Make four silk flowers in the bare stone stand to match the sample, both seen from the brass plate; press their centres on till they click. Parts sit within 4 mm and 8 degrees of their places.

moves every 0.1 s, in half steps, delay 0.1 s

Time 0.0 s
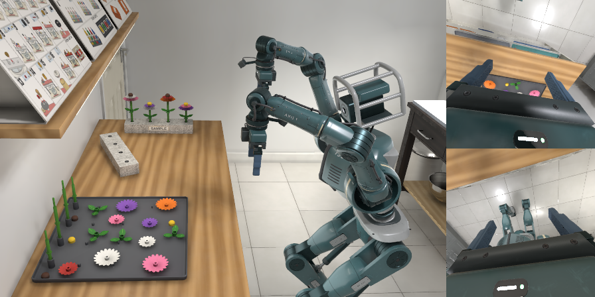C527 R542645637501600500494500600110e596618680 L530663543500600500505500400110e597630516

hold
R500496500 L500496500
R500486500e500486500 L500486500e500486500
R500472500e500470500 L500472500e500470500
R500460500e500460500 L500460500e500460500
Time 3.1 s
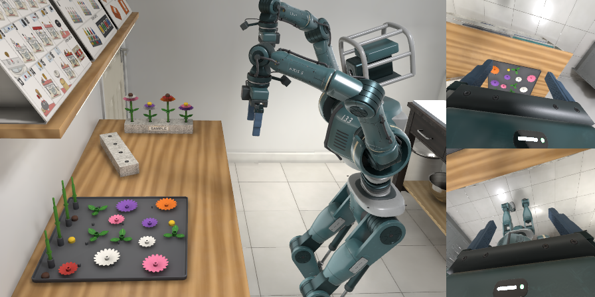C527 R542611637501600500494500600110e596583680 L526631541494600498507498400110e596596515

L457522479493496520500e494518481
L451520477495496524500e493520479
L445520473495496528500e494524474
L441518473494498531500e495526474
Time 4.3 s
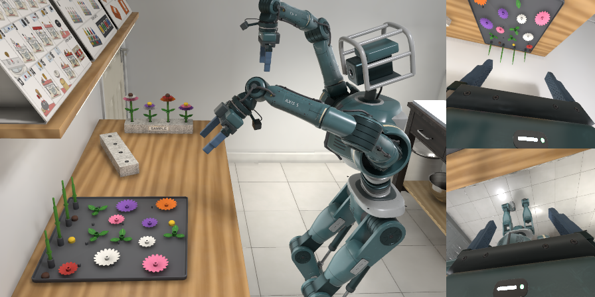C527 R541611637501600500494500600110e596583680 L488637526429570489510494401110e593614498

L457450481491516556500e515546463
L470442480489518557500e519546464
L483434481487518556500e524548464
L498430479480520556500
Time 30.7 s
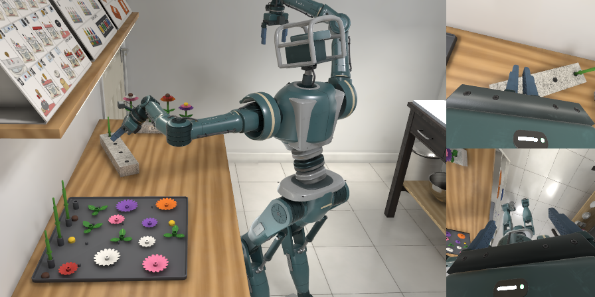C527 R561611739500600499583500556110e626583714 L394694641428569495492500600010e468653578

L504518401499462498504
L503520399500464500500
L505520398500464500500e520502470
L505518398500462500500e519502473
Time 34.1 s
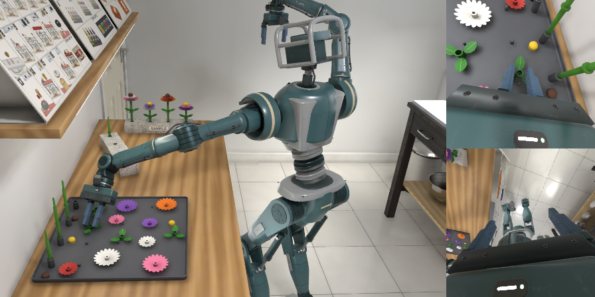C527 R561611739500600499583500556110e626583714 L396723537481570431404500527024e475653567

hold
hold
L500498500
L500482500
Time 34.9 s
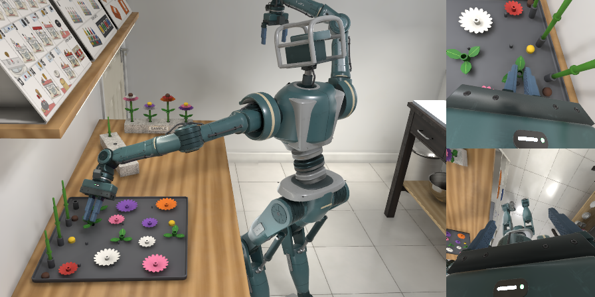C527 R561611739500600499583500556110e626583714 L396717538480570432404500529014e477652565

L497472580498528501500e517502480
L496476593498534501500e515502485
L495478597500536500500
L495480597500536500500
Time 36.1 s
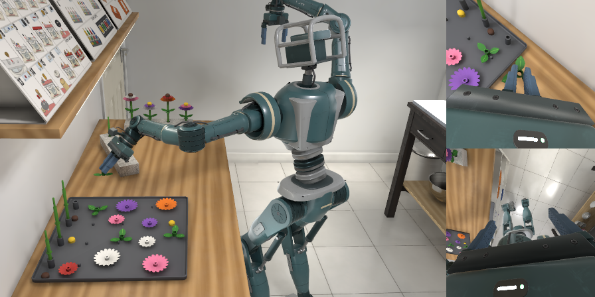C527 R561611739500600499583500556110e626583714 L394703597439570463448500585014e479651563

L496482599500534500500
L495482597500534500500
L494482600502536499500
L497482601502536499500
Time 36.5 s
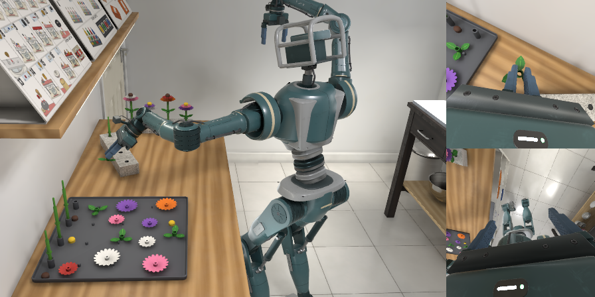C527 R561611739500600499583500556110e626583714 L394698618431570479472501596014e475652568

L497480601500536500500
L496482599500536500500
L495482597501536502500
L495482597501536502500
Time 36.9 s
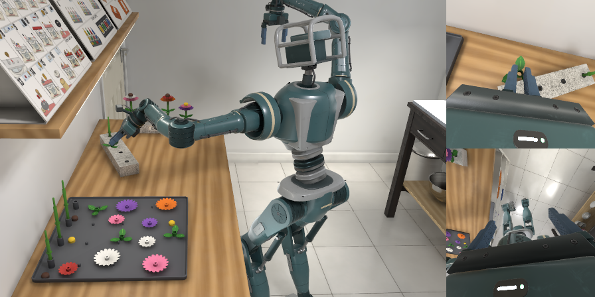C527 R561611739500600499583500556110e626583714 L393694640429570499499500600014e469653575

L496480599500536500500
L496480599500534500500
L496480599502534499500
L497480601502536499500
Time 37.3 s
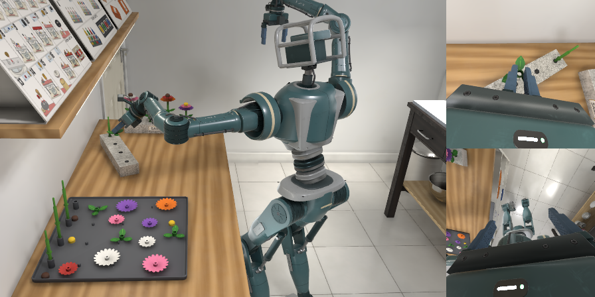C527 R561611739500600499583500556110e626583714 L392690661431570517525501597014e464654584

L498482598500536500500e479496552
L498482598500536500500e480494556
L498482592501534502500e483496557
L498486572501526502500e487498547
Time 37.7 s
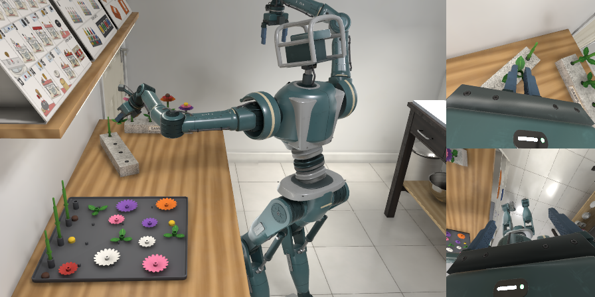C527 R561611739500600499583500556110e627582714 L392686683438570535550500587014e460653596

L499490548500518500500e491498534
L500494526500510500500e496500517
Le498500505
hold
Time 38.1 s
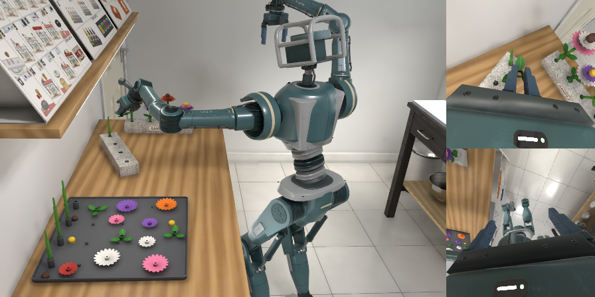C527 R561611739500600499583500556110e626583714 L392684695444570544562500578014e458653604

hold
hold
hold
L499502498
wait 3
L480500504
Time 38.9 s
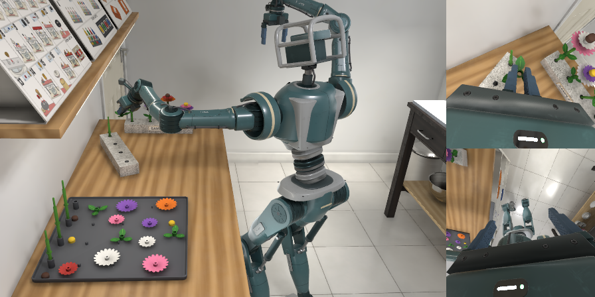C527 R561611739500600499583500556110e626583714 L392684694444570544562500579014e458653604

L458500509
L445500514
L441498514
L448502511
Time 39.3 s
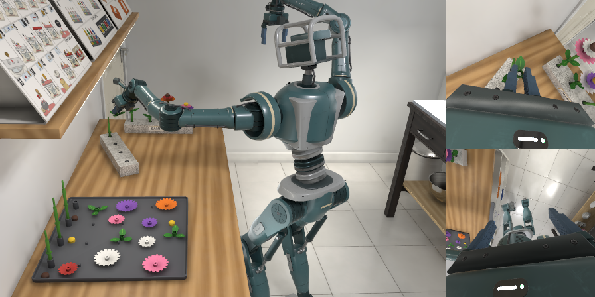C527 R561611739500600499583500556110e626583714 L384684696444570544562500579014e457653610

L458506509
L476512506
L492514501
L498516501
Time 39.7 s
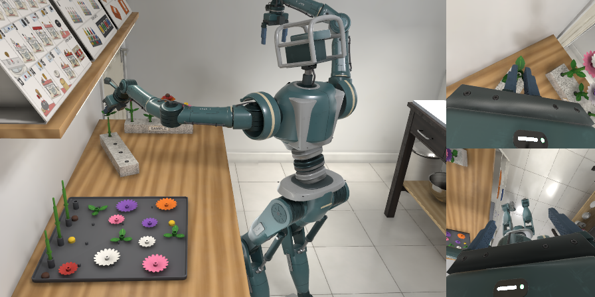C527 R561611739500600499583500556110e626583714 L376685698444570544562500579014e457653618

L500518500
L500528500
L500536500
L499536498
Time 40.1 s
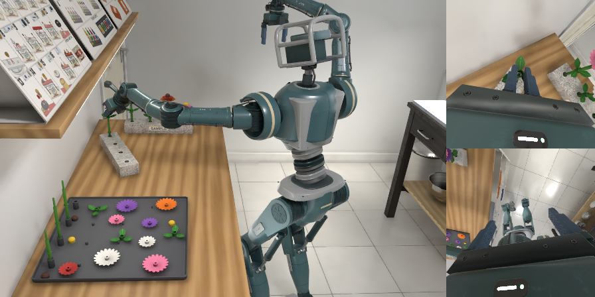C527 R561611739500600499583500556110e626583714 L375690698444570544562500579014e457655618

L500530500
L500518500
hold
hold
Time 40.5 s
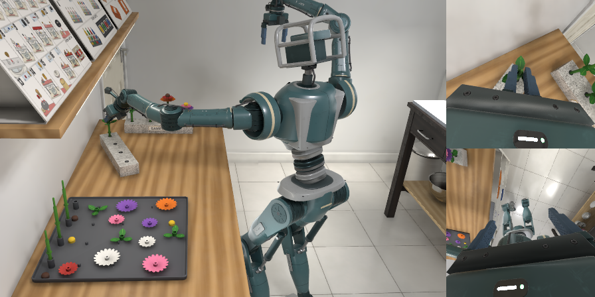C527 R561611739500600499583500556110e626583714 L375696698444570544562500579014e457657618

hold
hold
hold
L500498500
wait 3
L500512500
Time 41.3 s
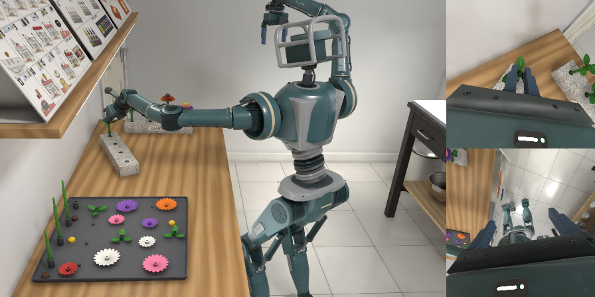C527 R561611739500600499583500556110e626583714 L375696698444570544562500579014e457657618

L500526500
L500536500
L500536500
L500534500
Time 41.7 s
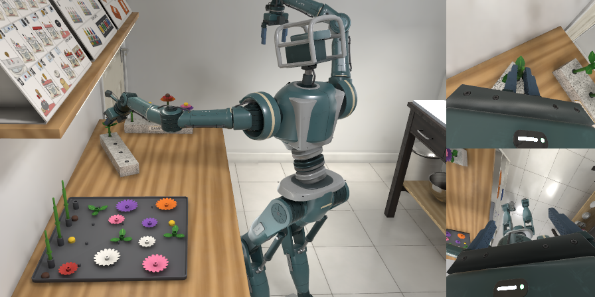C527 R561611739500600499583500556110e626583714 L375701698444570544562500579014e457659618

L501528502
L501516502
hold
L500502500
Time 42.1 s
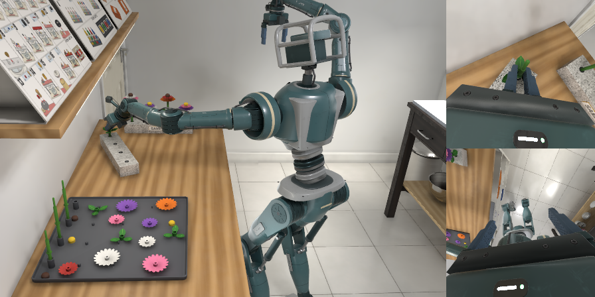C527 R561611739500600499583500556110e626583714 L375706699443570544562500579014e457661619

hold
L500502500500500500510
L500502500500500500509
hold
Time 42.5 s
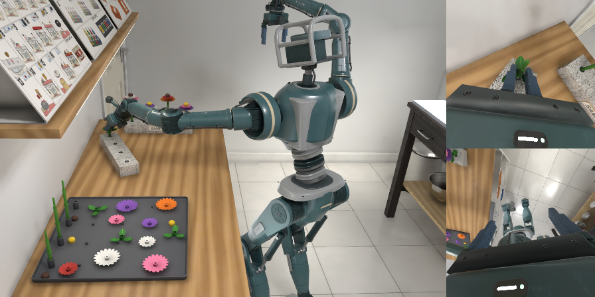C527 R561611739500600499583500556110e626583714 L375707699444570544562500579023e457661619

hold
L502496499
L511484491
L521472483
L526470469500496500500
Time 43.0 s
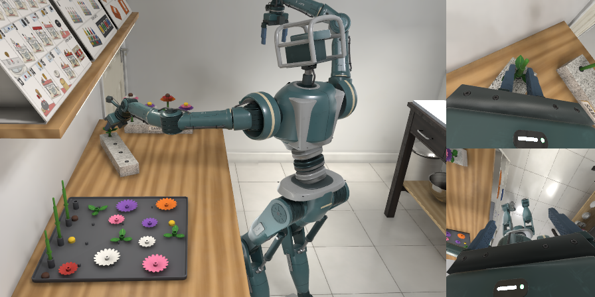C527 R561611739500600499583500556110e626583714 L376705698444570544562500579023e457661617

L530478457502488499500
L533492434499478498500
L536502415499470498500
L537508406500466500500
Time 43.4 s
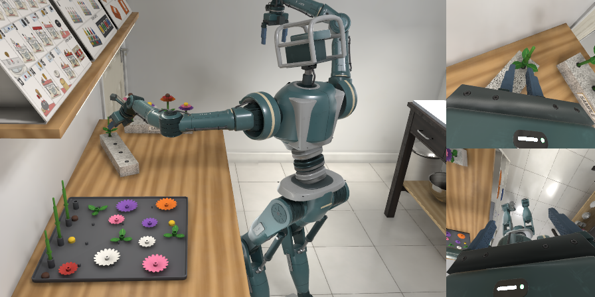C527 R561611739500600499583500556110e626583714 L383700688440570539555500584023e458658604

L536512405500464500500
L536514405500464500500
L534514405499464498500
L534514405499462498500
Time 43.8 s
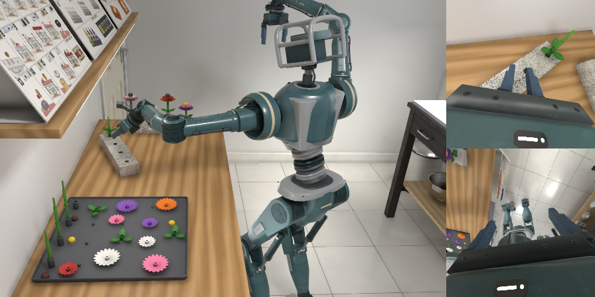C527 R561611739500600499583500556110e626583714 L390702668432569523531500595023e462656588

L534514405500462500500
L535514403500464500500
L536512405499464498497
L536512405499462498497e524492459
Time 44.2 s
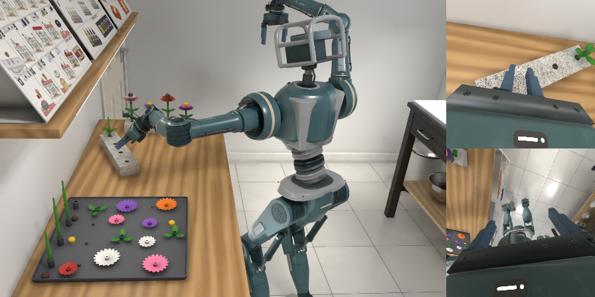C527 R561611739500600499583500556110e626583714 L398705648428569504505499600023e468654577

L534510405499464498500e527496461
L536510405499464498500e529494460
L536510405500464500500e528490464
L536510405498462501500e529490466
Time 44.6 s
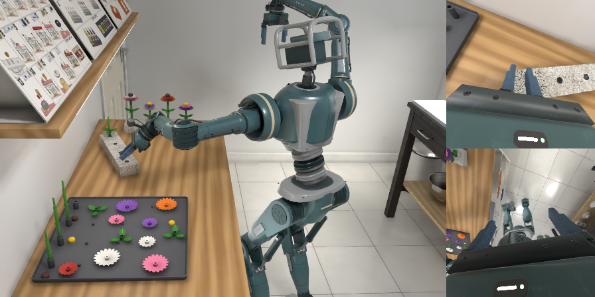C527 R561611739500600499583500556110e626584714 L405707627430570485478500598020e474652568

L536510405499462498500
L537510406499464498500
L536510405500464500500
L537510406500464500500
